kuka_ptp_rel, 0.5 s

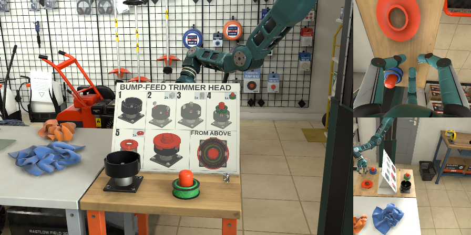R joints 55 36 58 43 -102 81, 419 -338 942, 4 4 -100, -65 -76 -6, 31, tips 0 -24 152, 20 12 153, -20 12 153. Torso joints 812. Base. Camera 562 1108 1385, -7 -95 -30, -100 8 -2

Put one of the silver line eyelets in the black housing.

PTP_REL {A1 6.91, A2 0.53, A3 -10.21, A4 2.89, A5 5.92, A6 -3.24}
GRIP(31.2)
